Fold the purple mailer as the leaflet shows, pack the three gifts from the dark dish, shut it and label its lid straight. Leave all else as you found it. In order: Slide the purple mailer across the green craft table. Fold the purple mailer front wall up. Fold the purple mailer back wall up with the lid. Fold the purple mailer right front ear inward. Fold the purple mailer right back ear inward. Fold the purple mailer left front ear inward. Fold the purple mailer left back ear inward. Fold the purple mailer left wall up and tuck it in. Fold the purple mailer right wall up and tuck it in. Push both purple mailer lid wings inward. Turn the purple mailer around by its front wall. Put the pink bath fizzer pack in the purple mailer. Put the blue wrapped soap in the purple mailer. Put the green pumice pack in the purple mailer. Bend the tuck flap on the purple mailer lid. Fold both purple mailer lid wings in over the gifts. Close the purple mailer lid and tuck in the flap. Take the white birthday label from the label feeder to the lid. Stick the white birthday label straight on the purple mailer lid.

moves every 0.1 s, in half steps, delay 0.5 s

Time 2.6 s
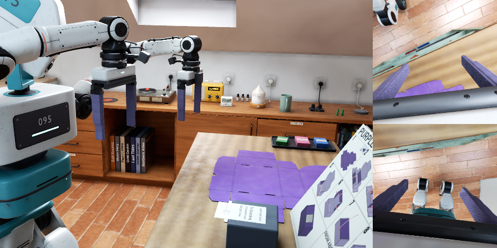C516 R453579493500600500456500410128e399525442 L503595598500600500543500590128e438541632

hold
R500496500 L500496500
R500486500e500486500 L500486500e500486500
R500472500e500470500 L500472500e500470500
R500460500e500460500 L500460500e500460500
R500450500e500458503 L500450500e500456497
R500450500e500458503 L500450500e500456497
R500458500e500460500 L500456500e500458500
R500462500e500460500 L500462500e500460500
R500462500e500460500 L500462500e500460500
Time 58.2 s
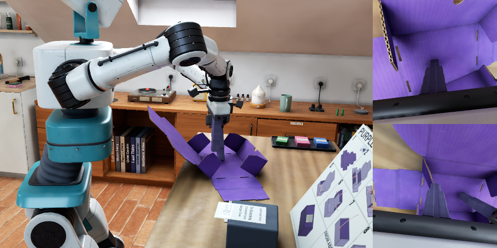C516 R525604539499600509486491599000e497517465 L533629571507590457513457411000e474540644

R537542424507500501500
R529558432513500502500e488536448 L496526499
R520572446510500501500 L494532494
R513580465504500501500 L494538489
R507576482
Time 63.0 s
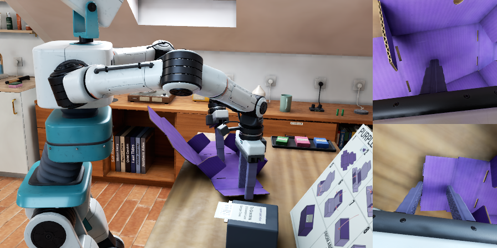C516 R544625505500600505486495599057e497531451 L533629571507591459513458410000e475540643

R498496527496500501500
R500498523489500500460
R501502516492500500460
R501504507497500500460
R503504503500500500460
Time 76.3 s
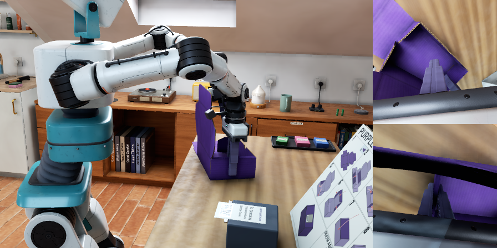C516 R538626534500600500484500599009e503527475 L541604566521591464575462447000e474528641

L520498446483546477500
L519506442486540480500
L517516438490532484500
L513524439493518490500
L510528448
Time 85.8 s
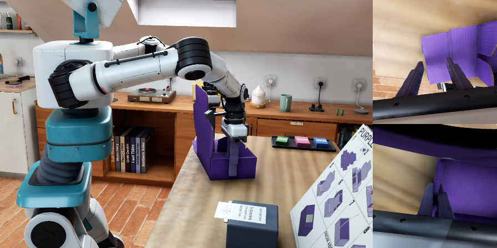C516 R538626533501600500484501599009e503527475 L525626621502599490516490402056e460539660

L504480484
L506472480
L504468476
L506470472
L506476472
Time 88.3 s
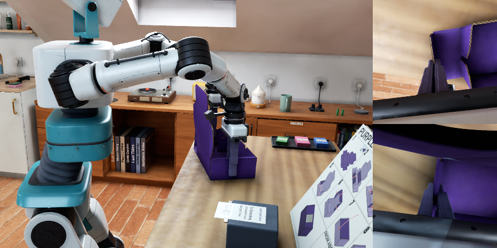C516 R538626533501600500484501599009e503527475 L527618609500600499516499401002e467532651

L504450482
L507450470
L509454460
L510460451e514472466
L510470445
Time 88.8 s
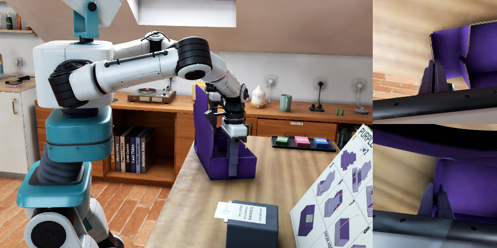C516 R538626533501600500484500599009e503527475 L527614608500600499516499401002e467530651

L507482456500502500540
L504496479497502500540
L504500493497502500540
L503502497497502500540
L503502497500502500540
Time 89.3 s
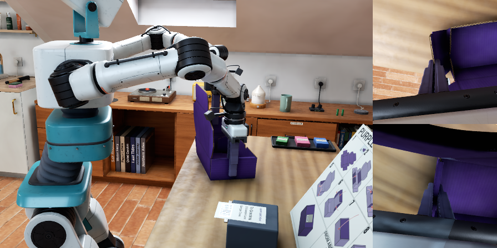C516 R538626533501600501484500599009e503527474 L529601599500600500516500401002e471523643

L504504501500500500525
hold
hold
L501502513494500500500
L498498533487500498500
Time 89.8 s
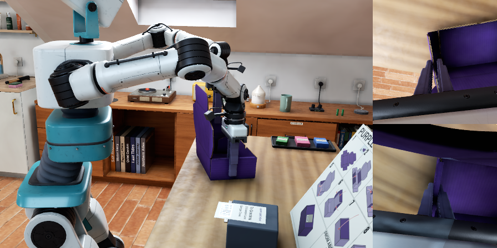C516 R538626533501600500484500599009e503527475 L529599594500600500515500401034e472523641

L497496548483500497500
L495496552482500498500
L495498552482500498500
L495502552482500498500
L494504554482500498500
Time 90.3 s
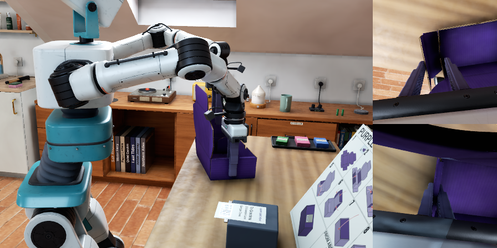C516 R538626533501600500484500599009e503527475 L529599596501600497516497401048e469524646

L494506554482500498500
L494514559479500498500
L492530575472500497500
L492550569465500495500
L498564541463500494500
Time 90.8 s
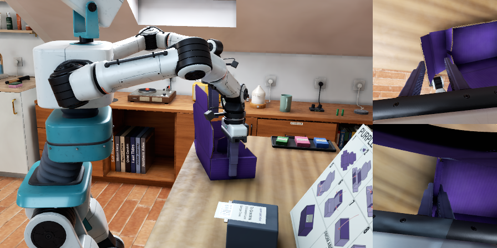C516 R538626533501600500484501599009e503527475 L527598610504598480515480403048e457529660

L501556516473500496500
L503530503
hold
hold
hold
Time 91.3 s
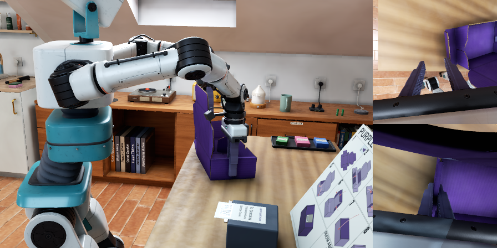C516 R538626533501600500484501599009e503527475 L524606627507589455514454412048e445542671

L507526470484500498500
L512548438469500497500e511534494
L515536424465500495500
L515506424469500494500
L512490435477500497500
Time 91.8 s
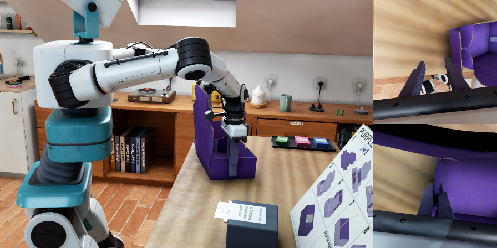C516 R538626533501600500484501599009e503527475 L524611628509585448513447416048e445544671

L510486448487500498500
L510486451
L510488448501500501500
L510492448508500503500
L510498448514500503500
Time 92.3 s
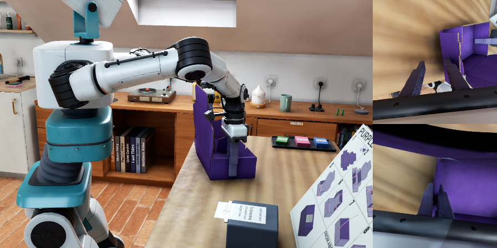C516 R538626533501600500484501599009e503527475 L527616610511567427510426433048e447552670

L510502451524500504500
L510504453534500506500
L509508458538502507500
L509512463540502506500
L507512473541500507500e551444441
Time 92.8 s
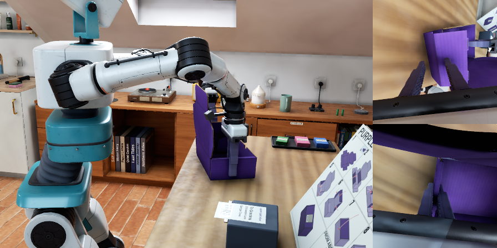C516 R538626533501600500484501599009e503527475 L529612596512570429511428431048e452550667

L504512487541500507500e547444437
L504514496541500507500e543456435
L504516499542500506500
L504516499542500506500
L503518503540500506500
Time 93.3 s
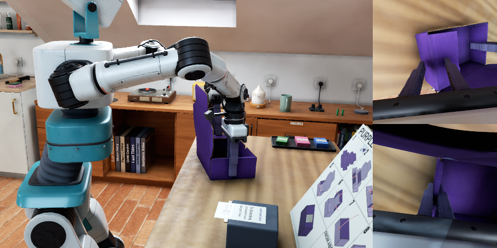C516 R538626533501600500484501599009e503527475 L530613586507590457514457411048e465536655

L501524510525500506500
L500526517511500503476
L496518516
L493508510500500500468
L491508508
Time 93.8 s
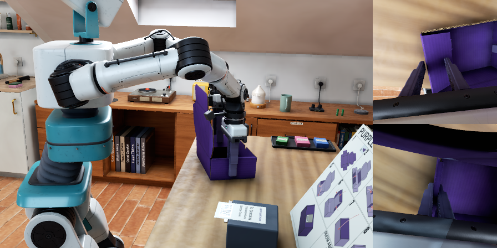C516 R538626533501600500484500599009e503527475 L531616585501600495515494401048e476527636

L490508510501500501463
L493510510
R497524497500500503523 L493514504500502503492
R494514497 L493522504
R490506499 L493528504
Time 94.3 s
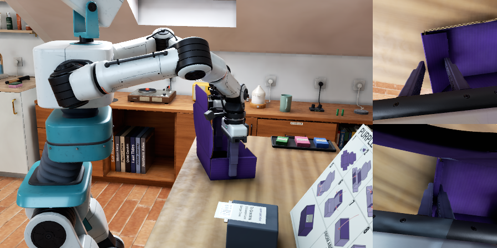C516 R538626534501600500484500599009e503527475 L529619587501600499516499401026e476527636

R490504499 L491534503
L493540501
L494538500
L496532499
R501498501500502500500 L497522497
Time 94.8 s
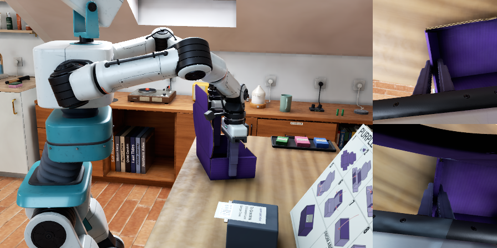C516 R538626534501600500484500599009e503527475 L529620589501600500516499401013e476527637

R501500501
hold
hold
hold
hold
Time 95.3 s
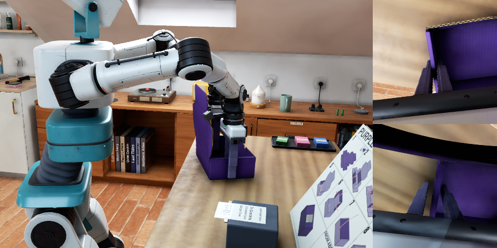C516 R536626534500600500485500599032e503527475 L528625590500600500516500401010e477530636

hold
R503502500
hold
hold
hold
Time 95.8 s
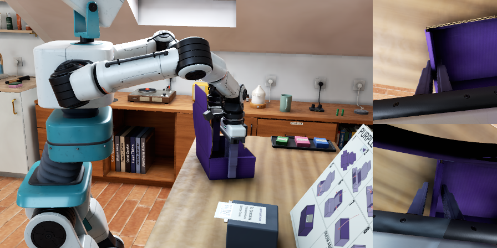C516 R536627534500600500485500599032e503527475 L528626590500600500516500401010e477530636

R501460501
R500418503
R501402504
R503410509501500501468
R514428534516500504500
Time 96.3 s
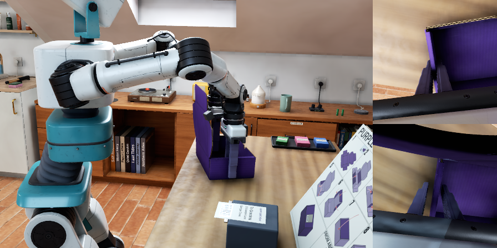C516 R537627534500600500485500599032e503527475 L528626590500600500516500401009e477530636

R525450562531500506500
R530472585542500506500
R532486601549500507500
R522498605549500507500
R512506606545500506500
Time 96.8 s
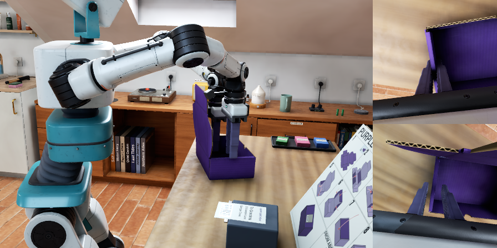C516 R538604538500600505485495599032e500518472 L528626590500600500516500401009e477530636

R505512608544500505500e514554520
R501514606542500506500
R499520599535502505500
R496526590525502503500
R494528573
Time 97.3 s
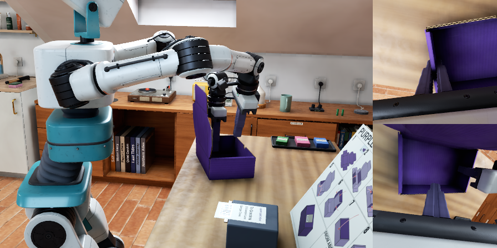C516 R544600564492589545487455588000e504531474 L528626589500600500516500401009e477530636

R492528555504500499500
R496524530
R500522508
R503524500
R501530499
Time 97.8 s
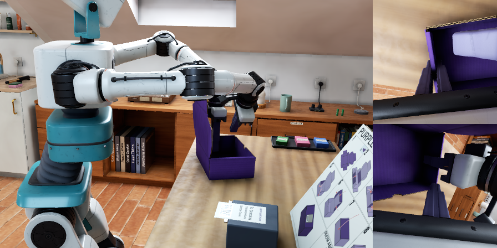C516 R543606589489574567489432573000e506545484 L528626589500600500516500401009e477530636

R500540497
R500552497
R500558497 L499506496499500501500
R500560497
R500560497
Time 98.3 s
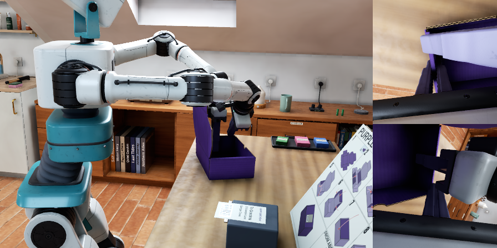C516 R543610593490572568489431572000e506548487 L528626589500600500516500401009e477530636

hold
hold
hold
hold
R500528494
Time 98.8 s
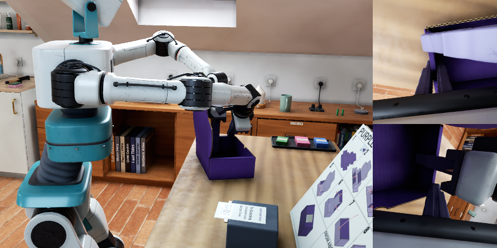C516 R543611593490570570489429570000e506551487 L528626590500600500516500401010e477531636

R500500494 L500504497499500501523
R501480496 L501502499
R501460490494500500532 L503500500
R505456456487500498500 L503498500500502500500
R509456418479500496500
R512454398476500496500 L499492499
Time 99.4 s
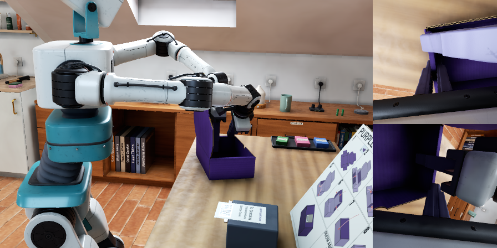C516 R543611593489572568489431571000e506550487 L528626589500600500516500401010e477530636

R512454395475502497500 L500484500
R509456398472506500500 L504450501
R505460400470512501500e482436467 L506416503500498500500
R498462404469526505500e476432470 L506398509500494500500
R492464409469538508500 L504400513500486500500
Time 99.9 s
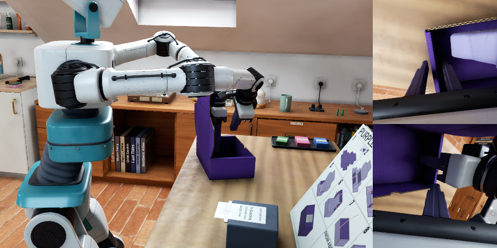C516 R545598575492582556488443581025e505537479 L528625589500600500515500401033e477530636

R488468414467542510500 L503406517499470501500e477452503
R487470415467544510500 L503412520499454501500
R482470419467544510500 L497424520500448500500
R479470428470544510500 L491438514500448500500
R474476445479548507500 L486454508501448501500
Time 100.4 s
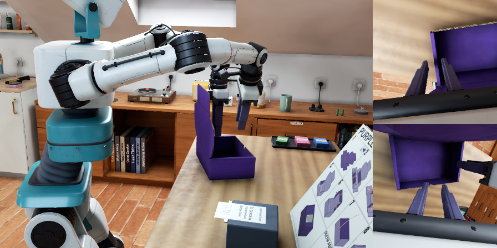C516 R545587549499594533510467594032e500520469 L529602592500600500523500403033e473520638

R468482462487552504500 L480466503501448501500
R462486476493554501500 L476472498500450500500
R458488486496554499500e468460484 L475474500500448500500
R456488493499554499500e466460488 L476474501500448500500
R456488493497554500500e469466491 L477474500500448500500
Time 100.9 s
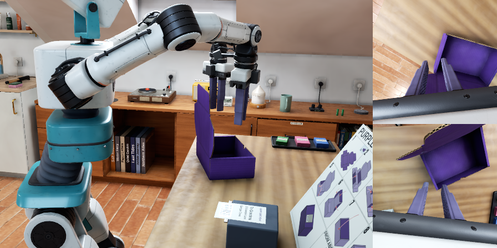C516 R540580531500599510548491588032e493507466 L528585595500600499562499422033e467510639

R456490490497556500500e477480486 L475476500500448500500
R458494491497554500500e480486486 L472480497500448500500
R462512493499550499500 L463492494500450497500
R470532493499544499500 L458504494499450493500
R484548496499526501500 L460522494500456492500
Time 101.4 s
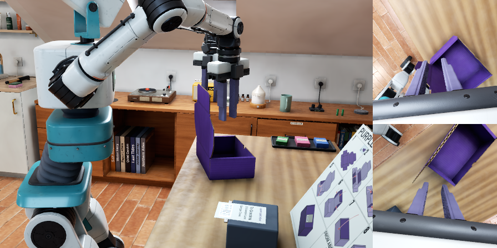C516 R528576526505600505587494549032e484497462 L521577595501600500594499465033e461503640

R497556500499508501500 L469542497500464494500e480484503
R501540501 L486554497500478497500
R500514500 L496554499
R500500500 L500536500
hold
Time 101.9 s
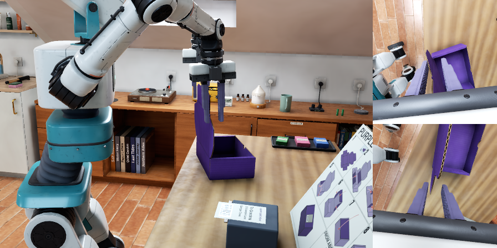C516 R520583525507600501599493515032e481495460 L510578594506600501599494509033e452496642

hold
hold
hold
hold
L497500500
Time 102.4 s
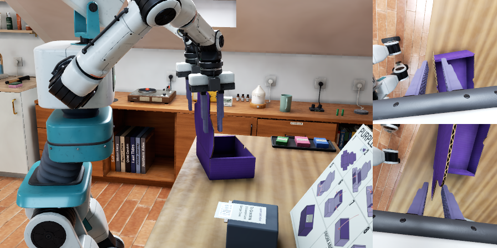C516 R520587525507600501599493515032e482496461 L510587594507600501599493515033e453497642

R500498500 L497498500
hold
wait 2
R500500500500500500468 L500500500500500500468
hold
hold
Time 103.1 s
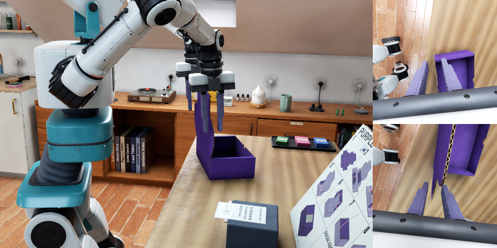C516 R520587525507600501599493515032e482496461 L509587594507600501599493515033e453497642

hold
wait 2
R503500500499488501500 L503500500500512503500
R510500501497466506500 L511500500500534506500
R518500504497446506500 L518500499501554507500
R520500509497436503500 L523500497503564503500
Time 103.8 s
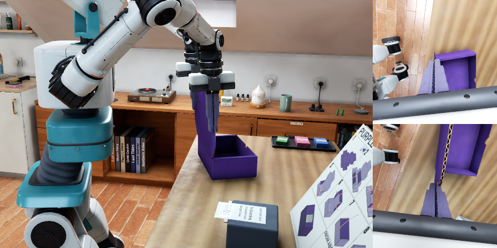C516 R520587525507600501599493515002e482496461 L509587594507600501599493515002e453497642

R518500513497430500500 L520500495501570499500
R518500516499424499500 L520500492501576499500
R515500519499422499500 L521500487503578500500
R514500520497420500500 L520500483503578500500
R511500523497420500500 L517500480501578499500e518514490
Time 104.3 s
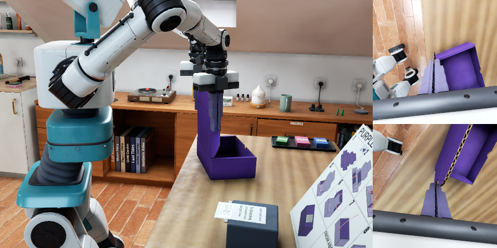C516 R523586525503600500587497548002e486500462 L513587593503600501598497480002e457501643

R507500524499422499500 L513500479501580499500
R503500523499428499500e510510516 L511500477501580499500
R501500521499436499500e507506516 L509500475503582500500
R500500517499452499500 L506500475503582500500
R499500510499474499500 L499500473503582500500
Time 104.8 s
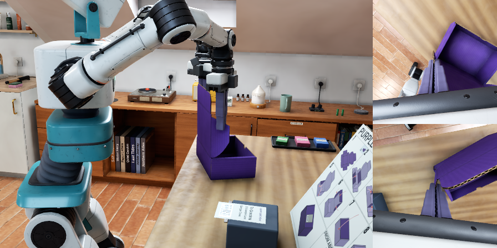C516 R528586530503600500533499594002e492506464 L518587590503600500560499420002e463507642

R499500504500490500500 L496500473503582500500
R499500501500496500500 L492500474501580501500
L493500482501562501500e506504494
L497500491500530500500
L501500501500494500500
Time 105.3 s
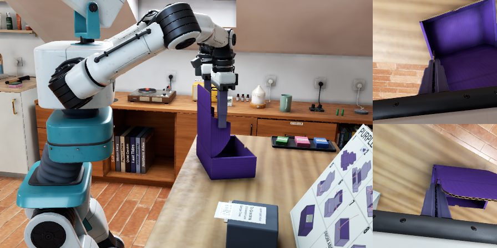C516 R528586535504600500482500598002e494509467 L519587583503600501480501402002e467511639

L504500510497462500500
R500500503500492500500 L506500517497442500500
R499500507500476500500 L505500520497432500500
R496502513499460499500 L504500521497432500500
R493502518499444499500 L503500520499438499500
